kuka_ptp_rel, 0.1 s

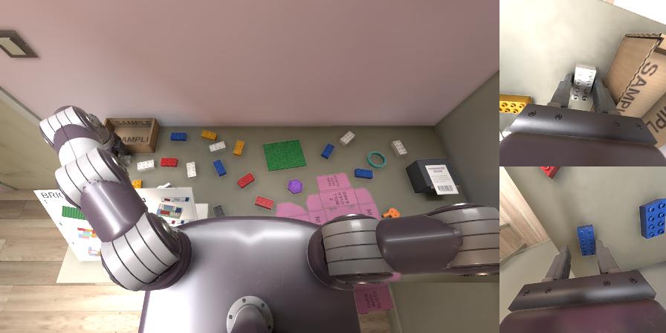R joints 88 66 13 64 0 37 14, 79 -686 55, 0 0 -100, 98 -20 0, 48. L joints 39 77 10 53 0 40 -125, 461 516 18, 1 0 -100, 100 8 1, 41. Torso joints 790. Base. Head 0 63. Camera 5 -1 846, 45 0 -89, 0 -100 0

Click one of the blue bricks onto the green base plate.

L: GRIP(1.0)
